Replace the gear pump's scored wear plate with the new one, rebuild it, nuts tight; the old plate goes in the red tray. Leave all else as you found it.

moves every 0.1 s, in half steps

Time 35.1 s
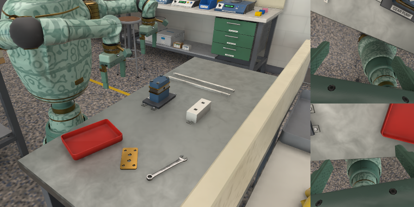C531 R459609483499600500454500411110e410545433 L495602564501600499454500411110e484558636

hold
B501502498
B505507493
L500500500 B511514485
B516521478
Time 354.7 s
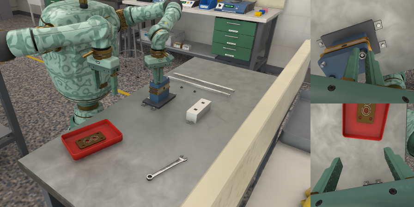C531 R456604456499600500418499557074e387555436 L505624513501600500404500473012e525554581

L498500501498620501500
L498500501500620500500
L498500501500620500500
L498500501500620500500
L498500501500620500500
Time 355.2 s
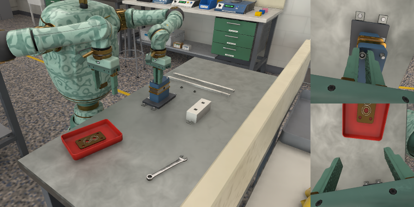C531 R456604456499600500418499557074e387555436 L505624513500600499434501575012e528566582

L498500501498618501500
L498500501498618501500
L498500501500620500500
L498500501499620498500
L498500501497620499500
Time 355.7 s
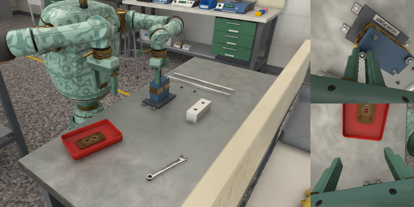C531 R456604456499600500418499557074e387555436 L505624513501600499539500592012e528576582

L498500501500620500500
L498500501500620500500
L498500501500620500500e490546494
L498500501500620500500
L498498501500620500500
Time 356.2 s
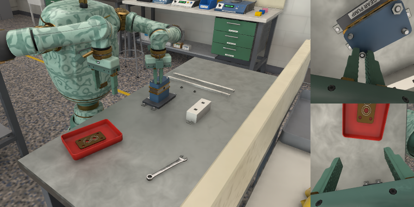C531 R456604456499600500418499557074e387555436 L505624513501600499600499505012e526587580

L498500501500620500500
L498500501500618500500e493526495
L499500503500618500500
L499500503501620502500
L499500503501612502500
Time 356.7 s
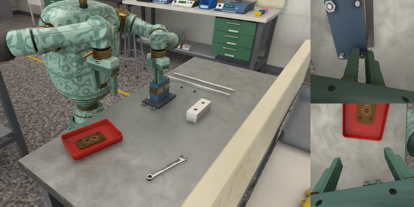C531 R456604455499600500418499557074e387555436 L505624513500600500548500412012e524595578

L500500500500570500500
L500500500500526500500
hold
hold
L499498503500496500513
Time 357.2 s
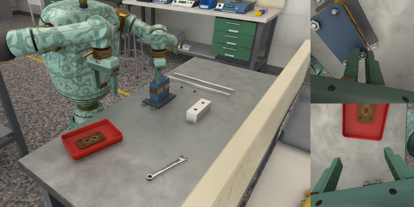C531 R456604456499600500418499557074e387555436 L505624513500600500518500402012e522598578

L499498503500488500500
L498498501500448500500e505490504
L500498500500404500500
L500498500500384500500
L498500501500380500500
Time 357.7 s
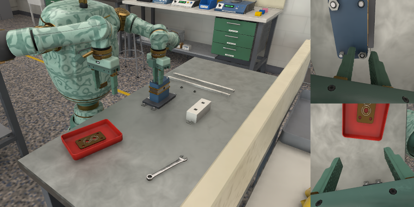C531 R456604456499600500418499557074e387555436 L505624513500600500571500429025e525593579

L498500501500380500500e512466510
L500498500500382500500
L500498500499382498500
L498498501499382498500
L498498501498380501500
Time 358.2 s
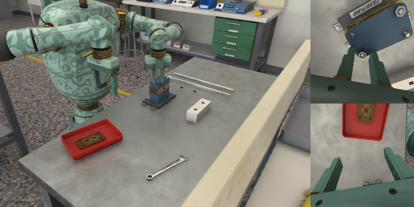C531 R456604456499600500418499557074e387555436 L505624513501600499595499533025e528582581

L499498503498380501500e505466506
L501498502500382500500
L500498500501382502500
L498498501501380502500
L498498501500380500500
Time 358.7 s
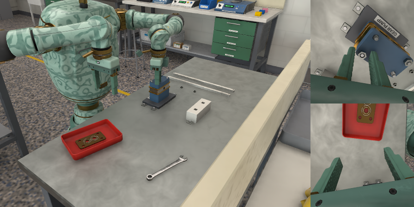C531 R456604456499600500418499557074e387555436 L505624513500600499512501599025e528571582

L500498500500380500500
L500498500500382500500
L498500501500382500500
L498500501500382500500
L498498501501380502500
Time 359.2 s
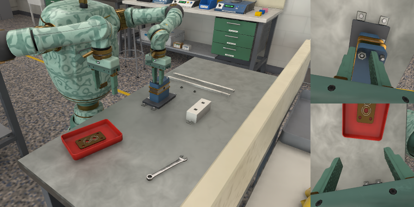C531 R456604456499600500418499557074e387555436 L505624513501600499416501554025e527560582

L498498501501380502500
L498498501500380500500
L500498500500382500500
L500498500500382500500
L499498503500380500500
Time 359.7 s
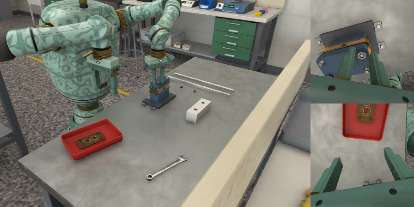C531 R456604456499600500418499557074e387555436 L505624513500600499415500448025e523549580

L499498503500380500500
L498498501500382500500
L500498500500382500500e478466489
L500498500500388500475e485478492
L500500500500430500500
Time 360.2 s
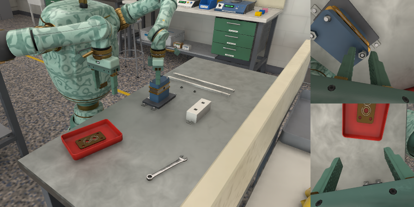C531 R455604456499600500418499557074e387555436 L505624513501600499508499400013e518539578

L498500501500476500500
hold
L498500501500508500500
L498500501500550500500
L498500501500596500500
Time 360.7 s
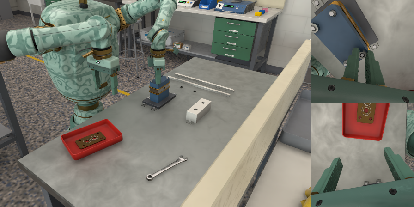C531 R456604456499600500418499557074e387555436 L505624513501600499504499400012e518540578

L498500501500618500500
L498500501500620500500
L498500501501620502500
L498500501499620503500
L498500501498620501500
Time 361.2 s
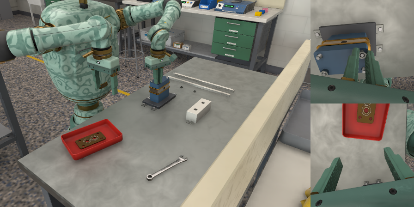C531 R456604456499600500418499557074e387555436 L505624513500600500412500452012e525552581

L498500501498620501500
L498500501500620500500
L498500501500620500500
L498500501500620500500
L498500501500620500500
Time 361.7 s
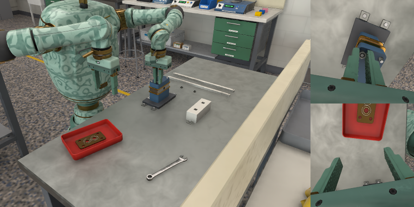C531 R456604456499600500418499557074e387555436 L505624513500600499419501559012e528564582

L498500501500620500500
L498500501498620501500
L498500501498620501500
L498500501500620500500
L498500501500618500500
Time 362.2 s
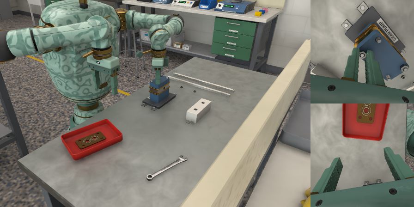C531 R456604456499600500418499557074e387555436 L505624513500600499518501598012e528574582

L498500501500618500500
L498500501498620501500
L498500501498620501500e494546497
L498500501500620500500
L498500501499620498500
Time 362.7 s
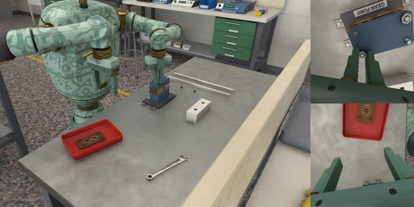C531 R456604456499600500418499557074e387555436 L505624513500600500596500527012e527585581

L498500501500620500500
L499500503500620500500
L499500503498618501500
L499500503500618500500
L499500503500620500500
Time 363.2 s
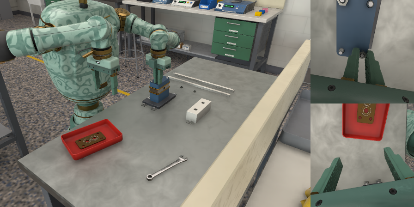C531 R456604455499600500418499557074e387555436 L505624513500600499566499425012e524595579

L498500501500612500500
L498500501500570500500
hold
hold
hold
hold
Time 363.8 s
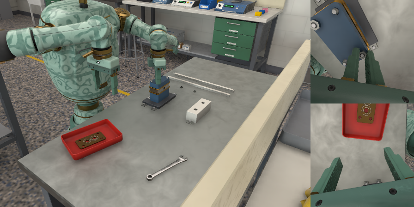C531 R456604456499600500418499557074e387555436 L505624513501600499519499402012e522598578

L499500503500498500513
L499500503500488500500
L499500503500448500500
L500498500500406500500e510474506
L500498500500384500500
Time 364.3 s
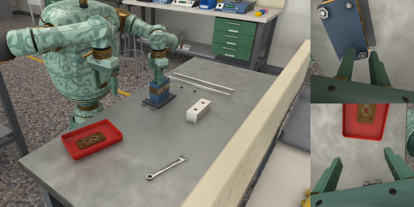C531 R456604456499600500418499557074e387555436 L505624513501600499553499415025e524595578

L500498500500380500500
L500498500498380501500
L500498500498380501500e512466510
L498498501500382500500
L498500501500382500500
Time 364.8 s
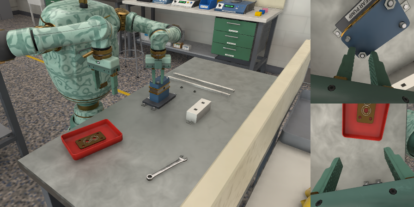C531 R456604456499600500418499557074e387555436 L505624513500600499599500511025e527585581

L498498501500380500500
L499498503500380500500
L500498500500380500500e504466503
L500498500498382501500
L498498501498382501500
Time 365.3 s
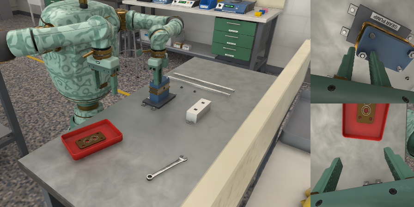C531 R456604456499600500418499557074e387555436 L505624513501600499533501594025e528574582

L498498501500380500500
L498498501501380502500
L500498500501382502500
L500500500501382502500
L498500501500380500500
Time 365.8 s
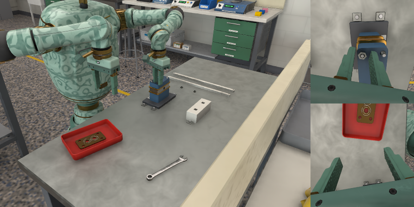C531 R456604456499600500418499557074e387555436 L505624513500600499430501571025e528563582

L498498501500380500500
L498498501500382500500
L501498502500382500500
L501498502501380502500
L498498501501380502500
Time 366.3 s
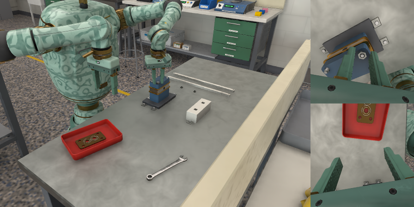C531 R456604456499600500418499557074e387555436 L505624513500600499405500468025e525552581

L498498501500380500500
L498498501502382499500
L498498501500382500500
L501498502500382500500
L501498502500388500475e485476492
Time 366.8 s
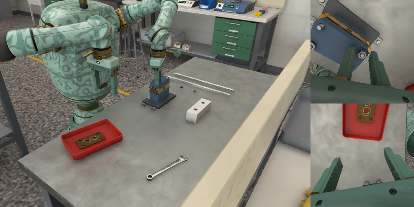C531 R456604456499600500418499557074e387555436 L505624513500600499487499401025e519540578

L500498500500430500500
L498500501500476500500
hold
L498500501500508500500
L498500501500550500500
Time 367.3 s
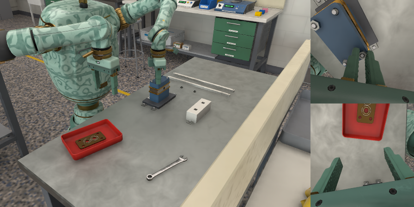C531 R456604456499600500418499557074e387555436 L505624513500600499517499401012e518539578

L498500501500596500500
L498500501500616500500
L498500501500620500500
L498500501499620503500
L498500501499620503500
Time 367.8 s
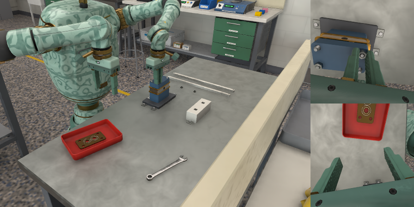C531 R456604456499600500418499557074e387555436 L505624513501600500425500434012e524550580

L498500501500620500500
L498500501500620500500
L498500501498620501500
L498500501498620501500
L498500501500620500500
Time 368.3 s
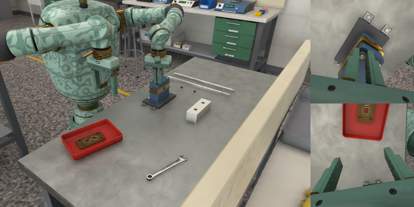C531 R456604456499600500418499557074e387555436 L505624513500600499408501539012e527562582

L498500501500620500500
L498500501500618500500
L498500501500618500500
L498500501498620501500
L498500501498620501500
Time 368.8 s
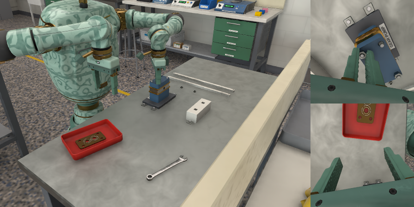C531 R456604456499600500418499557074e387555436 L505624513500600499495501600012e528572582

L498500501500620500500
L498500501499620498500
L498500501498620501500
L498500501500620500500e493548495
L498500501500620500500
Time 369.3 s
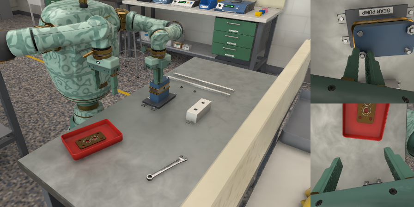C531 R456604456499600500418499557074e387555436 L505624513500600500588500547012e527583581

L498500501498618501500
L498500501498618501500
L498500501500620500500
L498500501500620500500e492528493
L498500501500620500500
